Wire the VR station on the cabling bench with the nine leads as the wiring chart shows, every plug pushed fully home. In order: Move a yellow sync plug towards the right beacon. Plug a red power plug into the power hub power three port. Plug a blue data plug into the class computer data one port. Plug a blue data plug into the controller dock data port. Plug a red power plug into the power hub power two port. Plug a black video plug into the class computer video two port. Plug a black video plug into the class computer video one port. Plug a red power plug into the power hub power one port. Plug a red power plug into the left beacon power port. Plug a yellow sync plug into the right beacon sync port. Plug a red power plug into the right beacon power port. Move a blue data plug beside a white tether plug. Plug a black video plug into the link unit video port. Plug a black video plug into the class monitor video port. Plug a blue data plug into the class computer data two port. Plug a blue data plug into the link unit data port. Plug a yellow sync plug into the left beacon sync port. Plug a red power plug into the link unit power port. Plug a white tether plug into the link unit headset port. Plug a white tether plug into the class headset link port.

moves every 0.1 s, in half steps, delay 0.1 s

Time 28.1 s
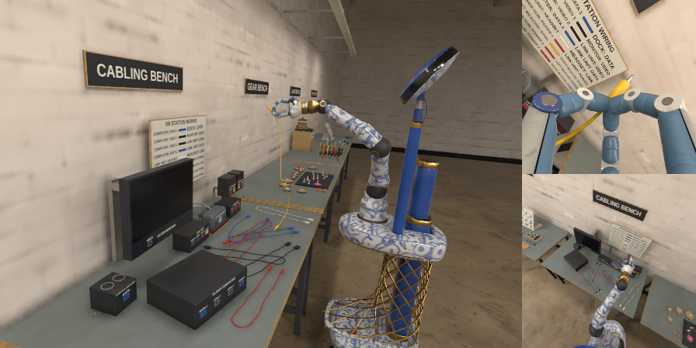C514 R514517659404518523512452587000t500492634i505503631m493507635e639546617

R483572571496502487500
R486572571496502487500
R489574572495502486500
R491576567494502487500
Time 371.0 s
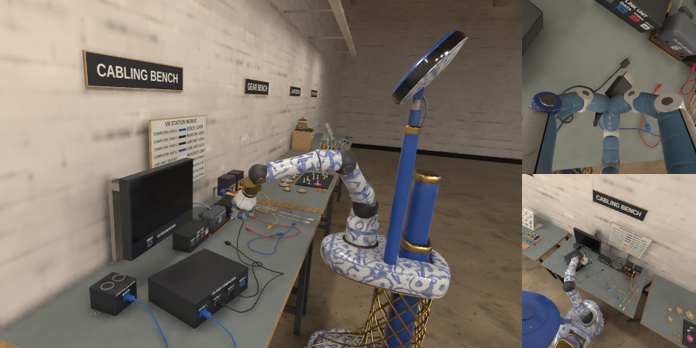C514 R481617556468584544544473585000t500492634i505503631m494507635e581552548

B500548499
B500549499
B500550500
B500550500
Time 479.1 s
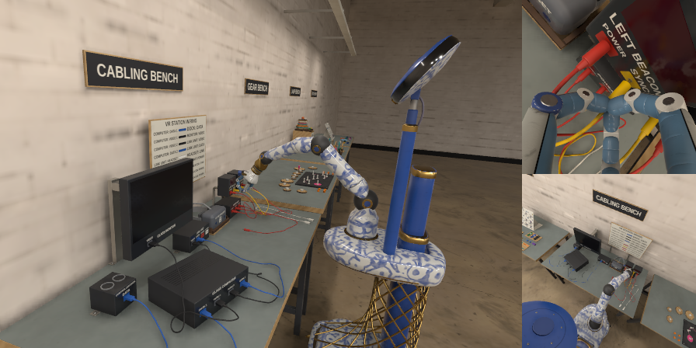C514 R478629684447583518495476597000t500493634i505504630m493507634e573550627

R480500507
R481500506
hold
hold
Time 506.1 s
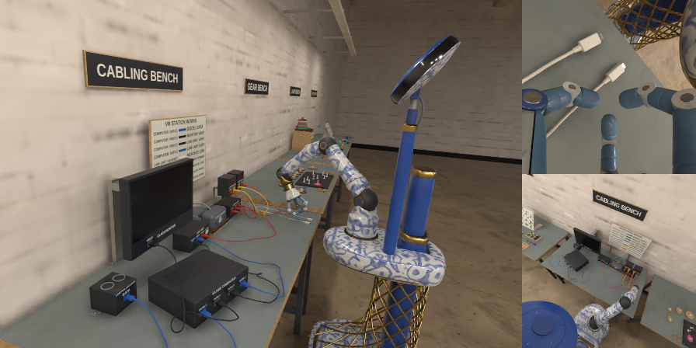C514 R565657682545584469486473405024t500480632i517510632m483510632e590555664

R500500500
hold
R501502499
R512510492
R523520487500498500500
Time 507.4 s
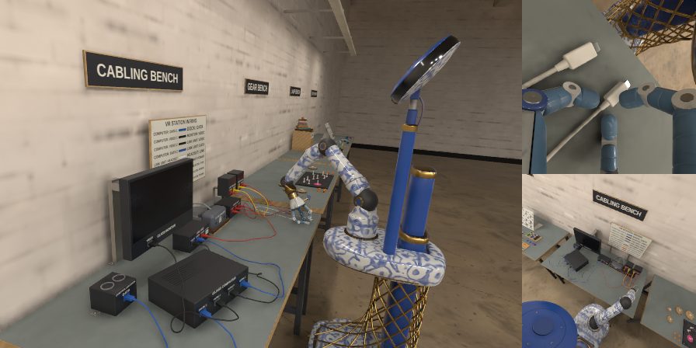C514 R572668678546584470487473405024t500481632i517510632m483510632e590556665

R500510500t500499501
hold
Rt500498502m499498501
hold
R500508497497498500500t500501502i498499500m501497501
R500506497t500504501i496497500m503496500
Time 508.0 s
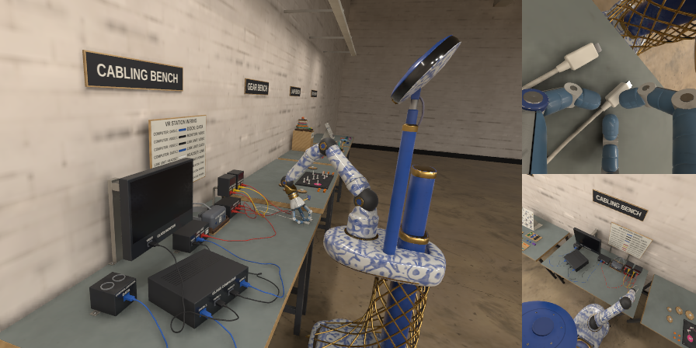C514 R572668679545584471487474404023t500482632i517510632m484511632e590556665

R499502496
Rt500504500i496497500m504497500
Rt500504500i496498500m504497500
Rt500504500i496498500
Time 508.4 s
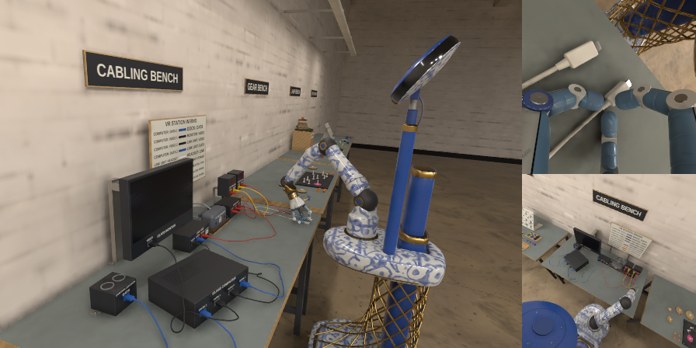C514 R572668678545584471488473404014t500486632i513508632m487508632e590556665

Rt500504500i496498500m504497500
Rt500504500i496498500m504497500
Rt500499500i499500500m504497500
R501494499t500501499i498498498m502499498
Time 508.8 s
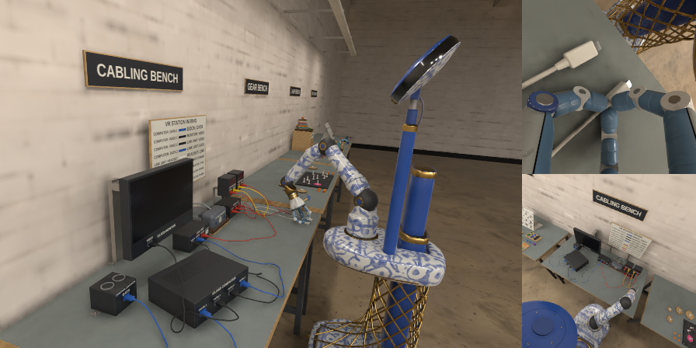C514 R572668678545584470488473405006t500489633i510506633m491506633e590556665

R501486499t500503497i495497496m504497495
R500478500t500505497
R500474500t500504498m504497497
R500474500t500503499i499500500m503498498
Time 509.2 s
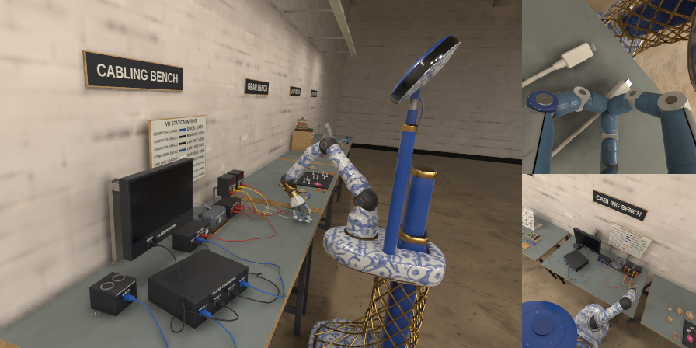C514 R572665678545584470488473405003t500490632i506504630m492506632e591555664

R500476500i499499500m504497498
Rt500504498i498499500m505496497
R500496500i498499499
Ri497498499m505496496
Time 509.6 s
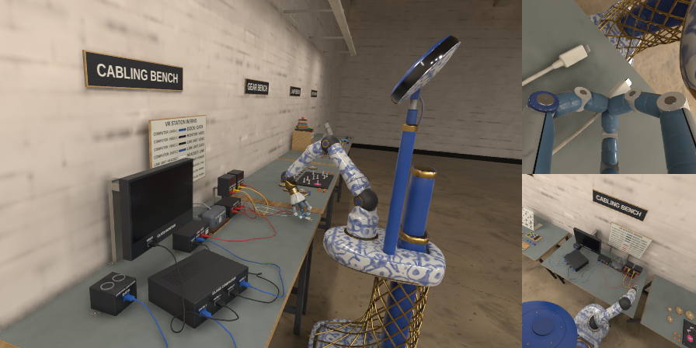C514 R572661678545584470488473405002t500490633i506504630m492506633e592552662

hold
R500496500t500506496i496497497m507495494
R496482496500504500500t500509493i491495493m512492490
R491468487500512500500t500510493
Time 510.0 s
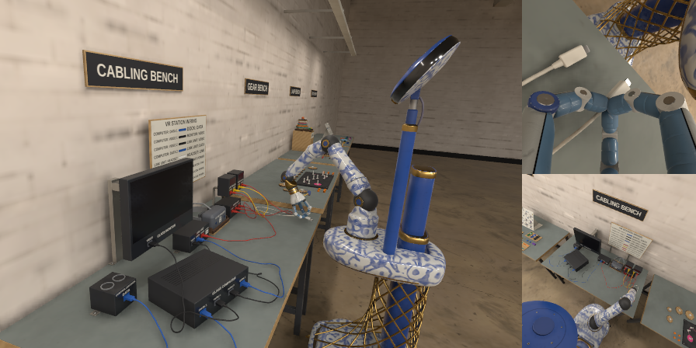C514 R572660678545584470487473405001t500491633i506503630m492506633e593552662

R482470471503522500500i490495493m513491489
R474480459503532500500t500511492i490494492m514491488
R469486453500536500500
R469488453500536500500t500512492i489493491m515490487
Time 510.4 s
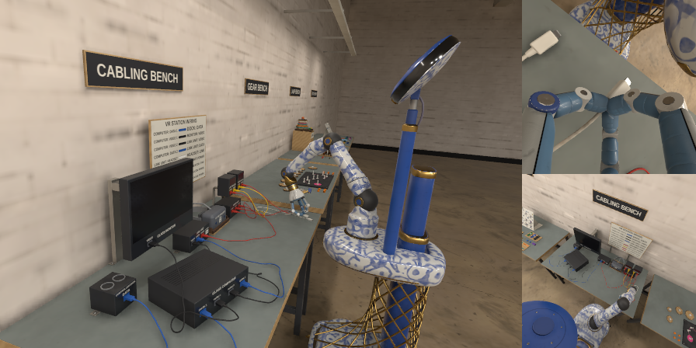C514 R567654671539585464470474408001t500491633i505503630m492506633e594549659

R467490451503538500500t500512491i488493490m516489486
R467490451503538500500t500513490i487493489m516489485
R469490450501536501500t500514490i487492488m517488484
R467492451501536501500t500514489i486492488m518488483
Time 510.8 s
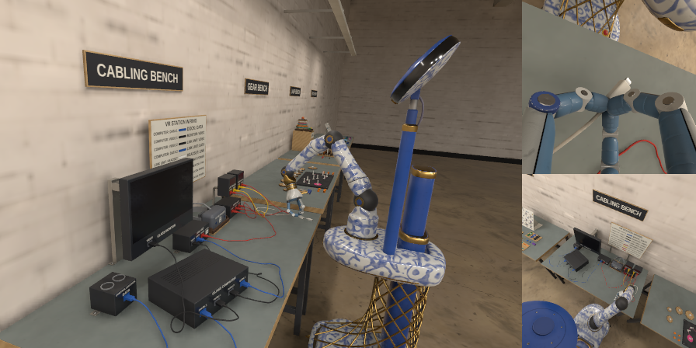C514 R560652659528585456445476420001t500491633i505503630m492506633e595545655

R469492453501538499500t500515489i485491487
R469494453501538499500t500515488i485491486m519487481
R467494451501536501500
R467494451501536501500t500516487i483490485m520486480
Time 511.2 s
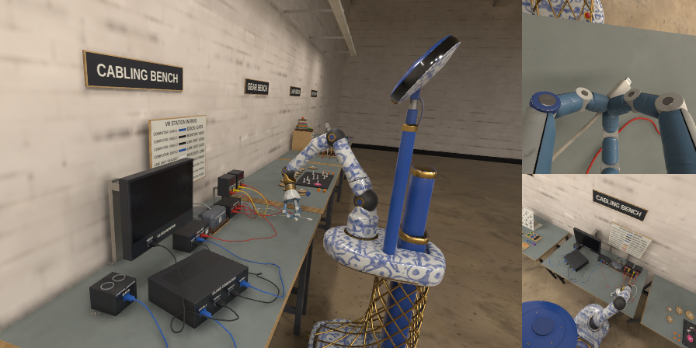C514 R552651648515586451425478438000t500491633i505503630m492506634e596542650

R466494453501538499500
R464494454501538499500t500517486i482489483m521486478
R461494457503536500500t500518485i482489482m522485477
R461496457501536501500
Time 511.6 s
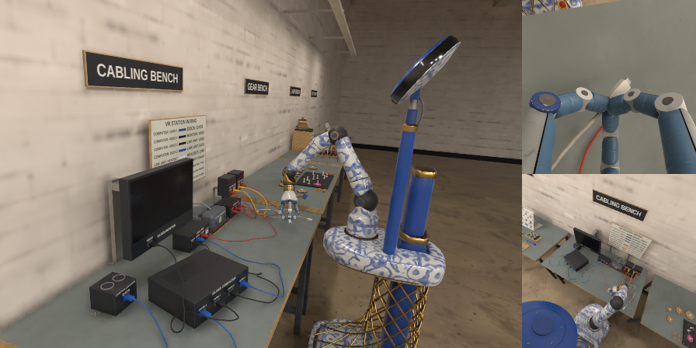C514 R544650638502587451410480461000t500491633i505503631m492506634e597539645

R458498457500536500500t500519484i481488480m523485475
R455498459501536499500
R454498461501538499500t500520483i480488479m524484473
R455500462501538499500
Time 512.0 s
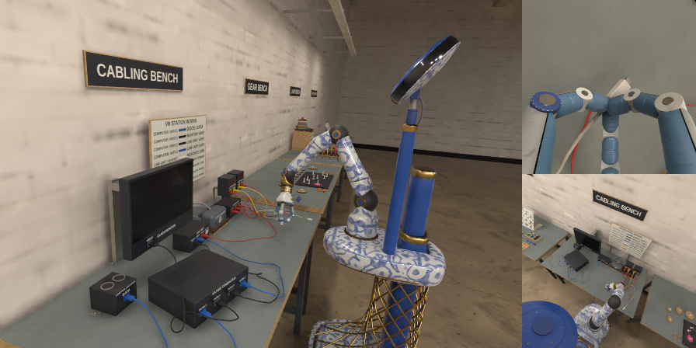C514 R534649629489588453403481487000t500492633i505503631m492506634e596537640

R454500466501536499500t500520482i479487478m525483472
R451502469501536499500t500521482i478487477m525483471
R451502469500536500500
R449502470500536500500t500522480i477486475m526483469
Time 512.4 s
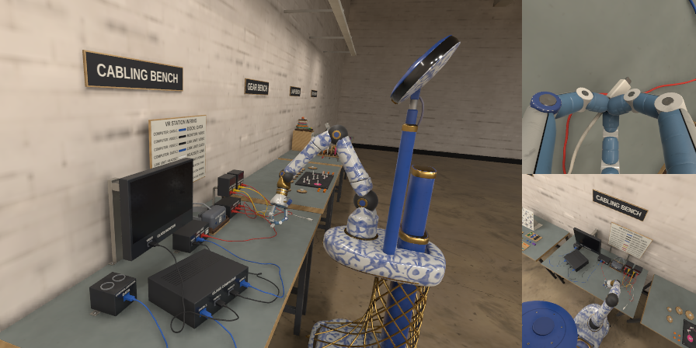C514 R524650621479589459403483515000t500492634i505504631m492507634e594537635

R446504473501536499500i477486474m527482468
R445506474501538499500t500522479i476485473m527482467
R446506476500538500500
R446506479500536500500t500523478i475485471m528481465
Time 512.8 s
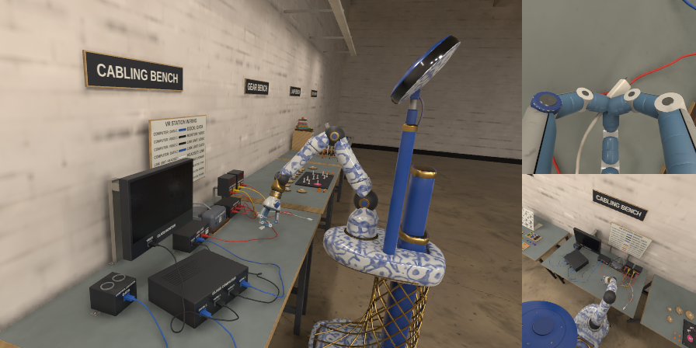C514 R511651615469589467410485541000t500492634i505504631m493507634e589538630

R444506480501536499500
R443506481501538499500
R441508483500538497500
R443508484499536499500
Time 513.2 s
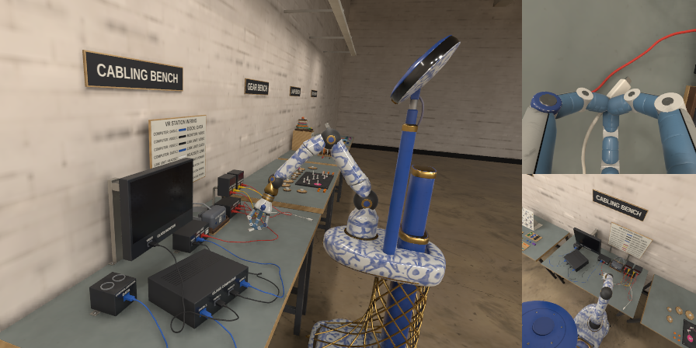C514 R499652611463590476425486565000t500492634i505504631m493507634e583540623

R443510484500536500500
R443508484501536499500
R441508485501538499500
R441508485500538500500
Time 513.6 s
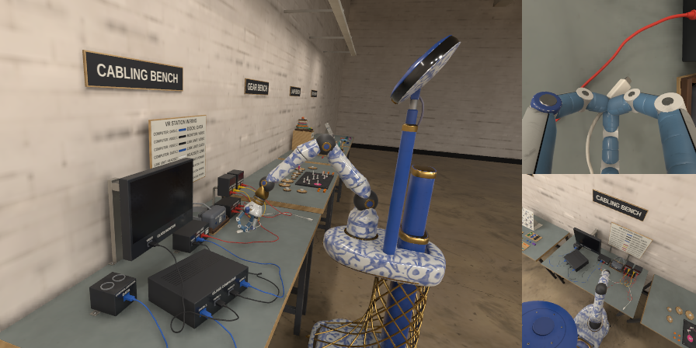C514 R486654607460591486446489583000t500492634i505504631m493507634e576546612

R441510485500536500500
R441510488500536500500
R441510488500538500500
R442510490499536499500
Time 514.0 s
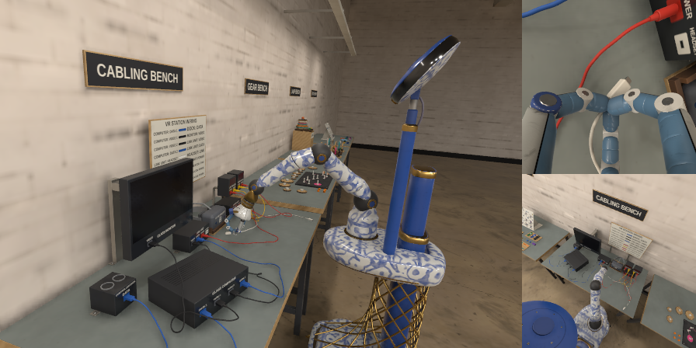C514 R473657604458591497471490595000t500492634i505504631m493507634e568555599

R448510496500532500500
R455510503500528500500
R464510505500518500500
R471508507501510501500t500522480i476486474m527482468
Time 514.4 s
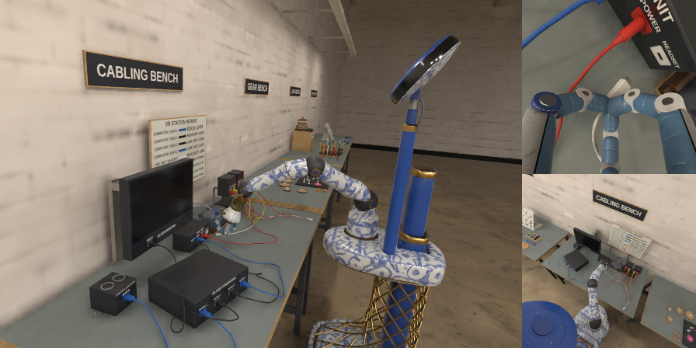C514 R462659604460592505493491599000t500492634i505504631m493507634e562567590

R484504506t500519484i480488480m524484474
Rt500518485i481488482m522485476
hold
hold
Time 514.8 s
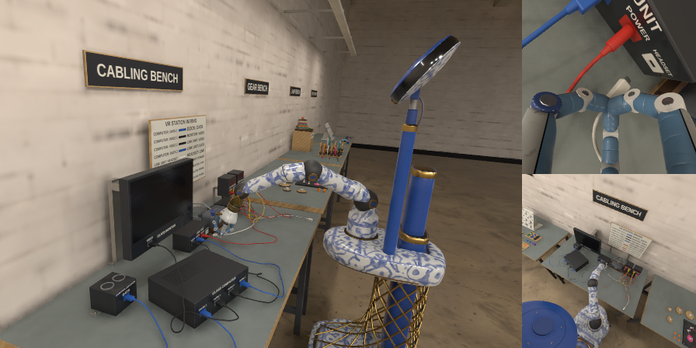C514 R459660605460591507496491600000t500492634i505504631m493507634e559572590

R499498501507500507500
R494498503515500514500
R493498501519500518500t500519483i480488479m523484474
R496498501519500518500t500521481i478487476m526483470
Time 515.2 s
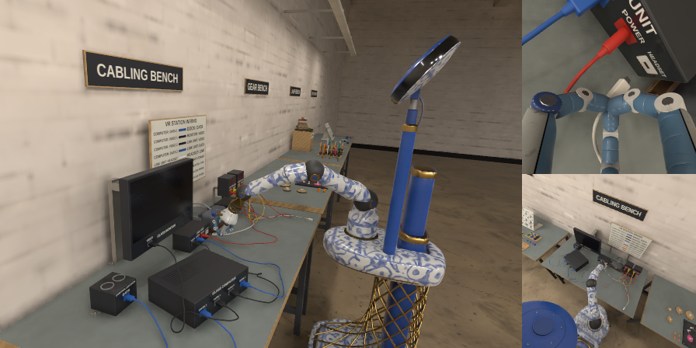C514 R458660605452586515497482598000t500492634i505503631m493507634e561571585

R496498501518500517500t500523479i476485473m527482467
R494498503518500517500t500523478i475485471m528481465
R490500504511500512500
R489500502t500522480i477486474m526482468
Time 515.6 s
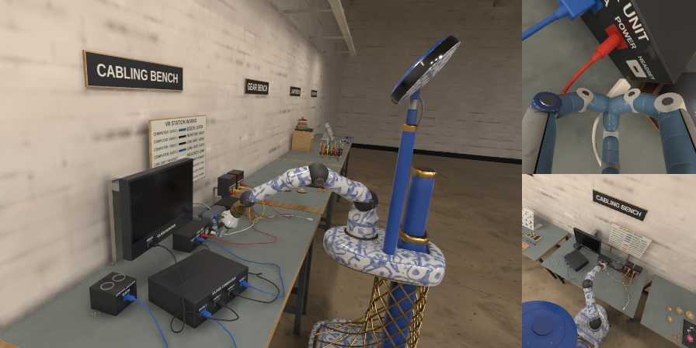C514 R457659606443579523499471596000t500492634i505504631m493507634e563572579

R493500504t500519484i480488480m523484474
Rt500518485i481488482m522484476
R500498500i481488481
hold
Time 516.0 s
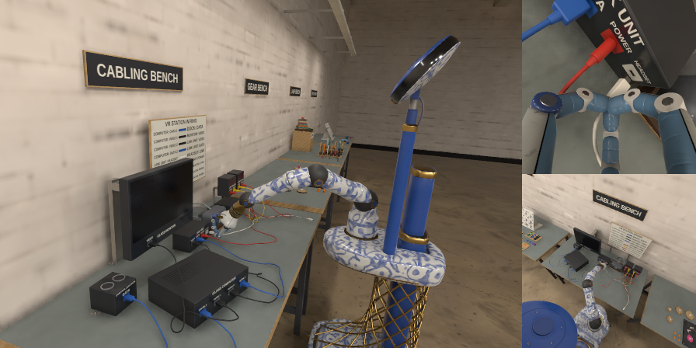C514 R455659606442578524500471596000t500492634i505503631m493507635e563573578

hold
R496500501496500501500
R491500502490500504500
R488498505
R490498504
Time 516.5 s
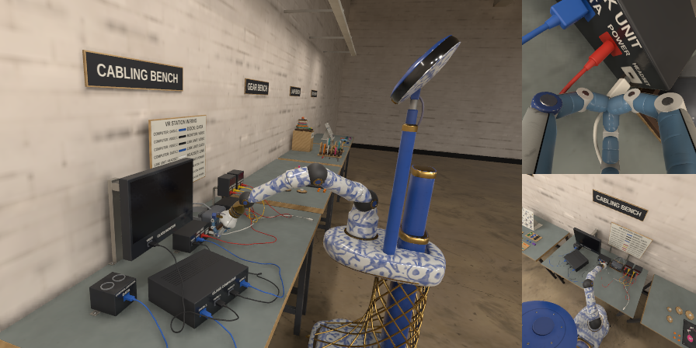C514 R454659606441578521500474597000t500492634i505503631m493507635e562573581

R491500502
R493500504
R493498504t500520482i479487478m525483472
Rt500522480i477486474m527482468
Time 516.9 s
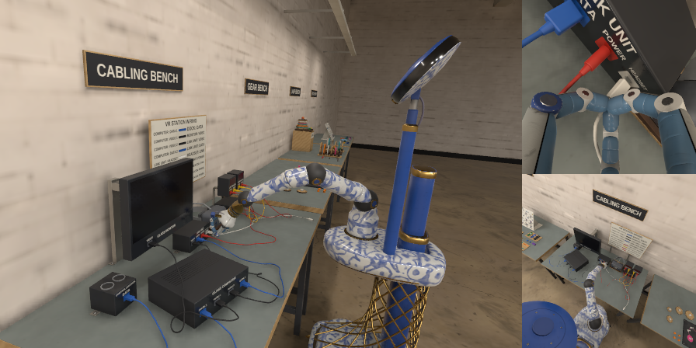C514 R453659607441578520500475597000t500492634i505503631m493507635e561573582

Rt500524477i475485470m528481464
hold
hold
R490500507i475485471
R485498508
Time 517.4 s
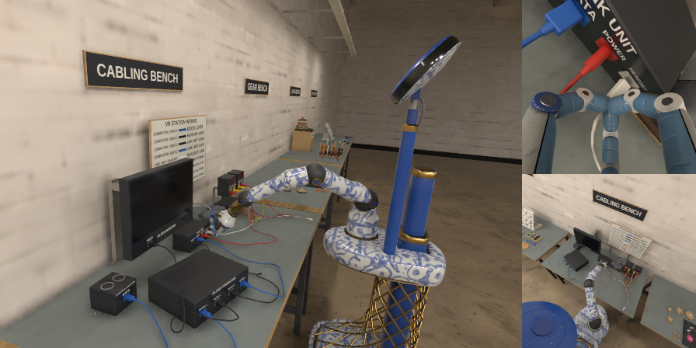C514 R453659606441579520500475597000t500492634i505504631m493507634e561573582

R482498510
R480500510
R480500510
hold
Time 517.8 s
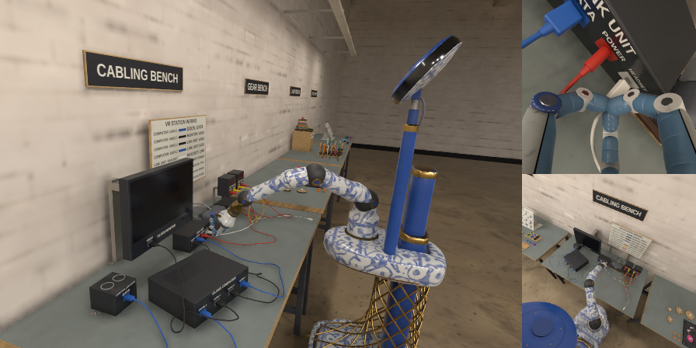C514 R453659606442579520500476597000t500492634i504503631m492506634e561574582

hold
R496500504
R510500499
R517504498
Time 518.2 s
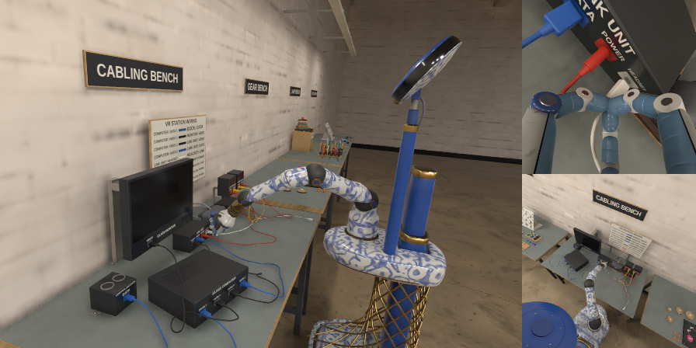C514 R453659607441578520500475597000t500492634i504503631m492506635e561573582

R517504495t500523479i476485473m528482467
Rt500521481i478487476m526483470
R499502501t500518484i481488481m523485475
hold
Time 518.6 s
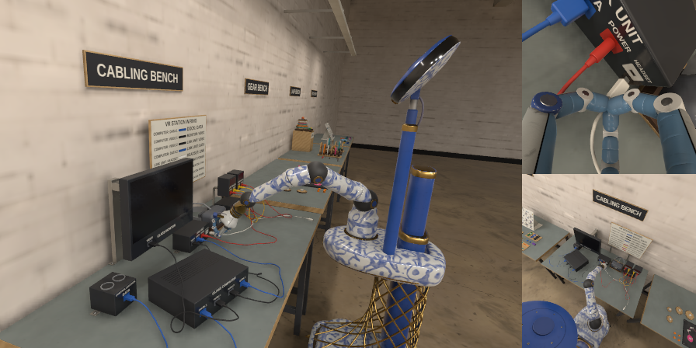C514 R455660606441578520500475597000t500492634i505503631m493507635e562572581

hold
hold
R497500503497500505500
R493498504495500510500
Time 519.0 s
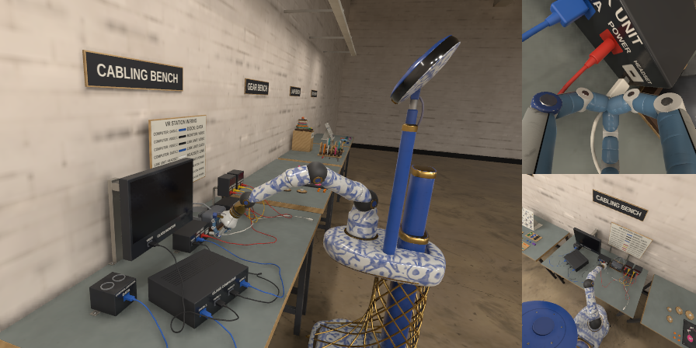C514 R455660606441578520500475597000t500492634i505503631m493507635e562572581

R490498507
R490498504500500503500
R491500502
R491498502t500520483i480488479m524484473
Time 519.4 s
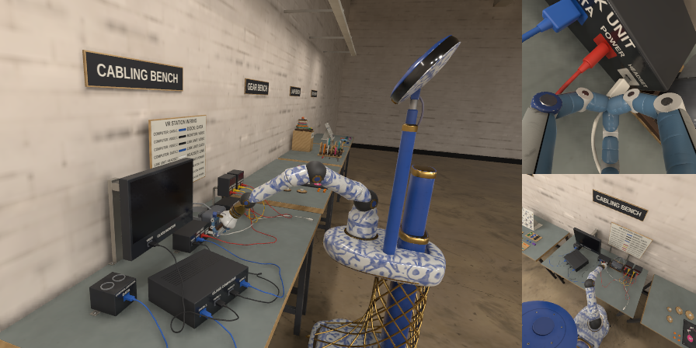C514 R453660607438576519501477597000t500492634i505503631m493507635e562571583

Rt500521481i478486476m526483470
R493500504t500523478i476485472m528482466
Rt500524477i475485470m529481464
hold
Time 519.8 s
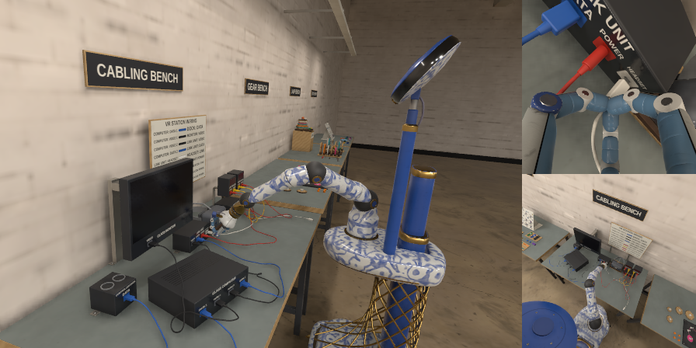C514 R453659607438576519501477597000t500492634i504503631m492507635e561572583

hold
R491498505
R488498508
R485500508
R484498509
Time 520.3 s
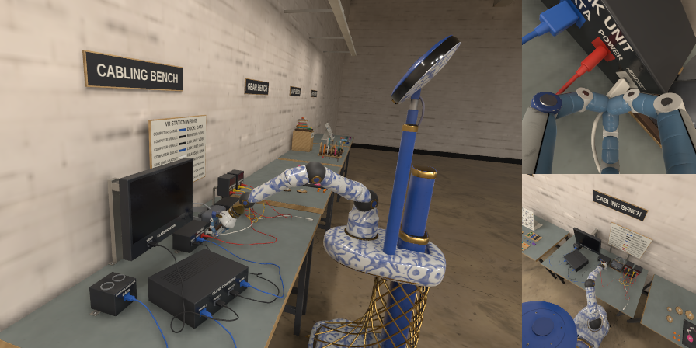C514 R452659607438576519501477597000t500492634i504503631m492507635e561572583

R485500508
hold
hold
R497498503
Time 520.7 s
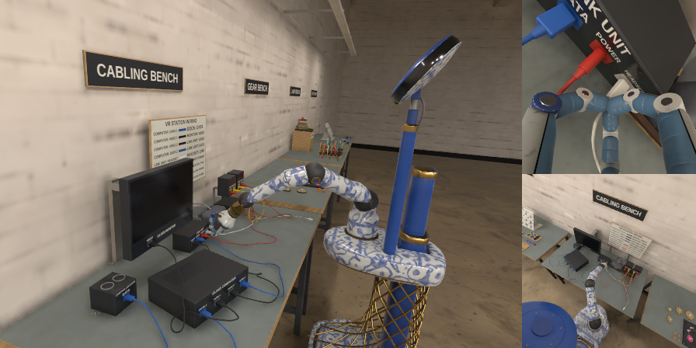C514 R451659607438576519501477597000t500492634i504503631m492507635e561573584

R504498499
R506500500
Rt500523478i476485472m528482466
hold
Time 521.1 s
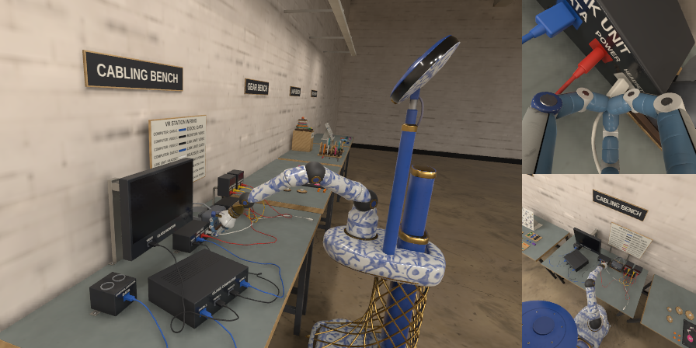C514 R452659608437576519502477597000t500492634i505503632m493507635e561572584

Rt500524477i475485470m529481463
Rm528481464
R500498500t500516484i482489480m522485474
R497498500t500501494i498498494m505495490
Rt500490498i511506500m492502497
R504496499t500488499i513508502m489504498
